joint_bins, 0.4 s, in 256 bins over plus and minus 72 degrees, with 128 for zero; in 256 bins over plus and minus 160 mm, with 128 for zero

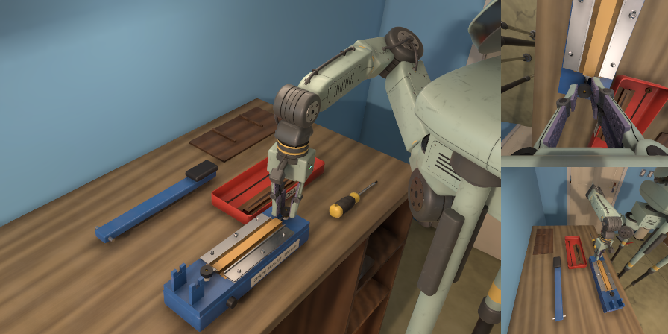R joints 29 114 -70 135 121 -86 168, 435 225 92, 0 1 -100, 86 51 0, 22. Torso joints 606. Base. Camera -232 771 793, 68 -46 -57, -53 -84 4

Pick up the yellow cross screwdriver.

128 128 128 128 128 128 128 71 128 128 128 128
